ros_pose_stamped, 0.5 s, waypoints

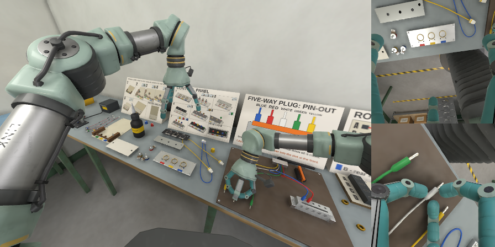R 402 -160 6, -46 24 -85, 3 97 26, 19, tips 0 -17 132, 16 9 133, -15 9 132. L 577 81 295, 0 0 -100, 0 -100 0, 142, tips 0 82 147, 71 -41 147, -71 -41 147. Base. Camera 115 7 517, 84 8 -54, 9 -100 0
right_pose: {position: {x: 0.4015, y: -0.1597, z: 0.0063}, orientation: {x: 0.016, y: -0.962, z: -0.131, w: 0.239}}
right_gripper: {position: 0.0195}
right_thumb: {thumb_x: 0.0000, thumb_y: -0.0173, thumb_z: 0.1324}
right_index: {index_x: 0.0159, index_y: 0.0090, index_z: 0.1325}
right_middle: {middle_x: -0.0151, middle_y: 0.0091, middle_z: 0.1324}
left_pose: {position: {x: 0.5768, y: 0.0813, z: 0.2947}, orientation: {x: -1.000, y: 0.000, z: 0.001, w: 0.001}}
left_gripper: {position: 0.1421}
left_thumb: {thumb_x: 0.0000, thumb_y: 0.0820, thumb_z: 0.1466}
left_index: {index_x: 0.0711, index_y: -0.0410, index_z: 0.1465}
left_middle: {middle_x: -0.0711, middle_y: -0.0411, middle_z: 0.1465}
base: {forward: 0.0000, left: 0.0000, turn_left: 0.000}

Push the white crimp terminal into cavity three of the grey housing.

right_pose: {position: {x: 0.4011, y: -0.1590, z: 0.0044}, orientation: {x: 0.018, y: -0.962, z: -0.133, w: 0.239}}
right_gripper: {position: 0.0031}
right_thumb: {thumb_x: 0.0000, thumb_y: -0.0088, thumb_z: 0.1322}
right_index: {index_x: 0.0085, index_y: 0.0043, index_z: 0.1326}
right_middle: {middle_x: -0.0076, middle_y: 0.0043, middle_z: 0.1323}
left_pose: {position: {x: 0.5770, y: 0.0815, z: 0.2950}, orientation: {x: -1.000, y: 0.000, z: 0.001, w: 0.001}}
base: {forward: 0.0006, left: 0.0001, turn_left: 0.000}
